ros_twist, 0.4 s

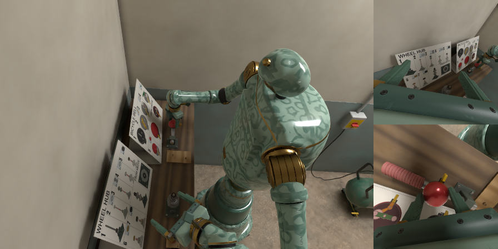R 390 -321 83, 0 1 -100, -63 78 1, 57. L 385 333 433, 68 -58 -44, -65 -76 0, 110. Base. Camera 383 608 1177, -5 -64 -76, -100 -1 8

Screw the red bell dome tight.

right_twist: {linear: {x: 0.001, y: 0.000, z: -0.001}, angular: {x: 0.00, y: 0.03, z: -2.15}}
right_gripper: {position: 0.047}
left_twist: {linear: {x: 0.000, y: 0.000, z: 0.000}, angular: {x: 0.00, y: 0.00, z: 0.00}}
left_gripper: {position: 0.110}
cmd_vel: {linear: {x: 0.000, y: 0.000}, angular: {z: 0.000}}
